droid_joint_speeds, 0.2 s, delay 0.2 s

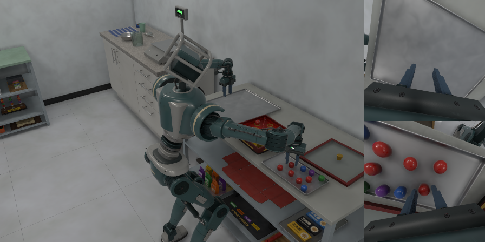R joints 105 68 -122 99 -88 71 -3, 437 -394 32, 0 -2 -100, -53 85 -2, 35. L joints 96 49 -94 87 -86 90 140, 519 280 132, 1 0 -100, 98 20 1, 43. Torso joints 338. Base. Camera -672 -1299 1118, 40 76 -52, 87 -49 -5

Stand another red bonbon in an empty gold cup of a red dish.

[0.00, 0.00, 0.00, 0.00, 0.00, 0.00, 0.00, 0.77, 0.00, 0.00, 0.00, 0.00, 0.00, 0.00, 0.00, 0.61, 0.000, 0.000, 0.000, 0.00]
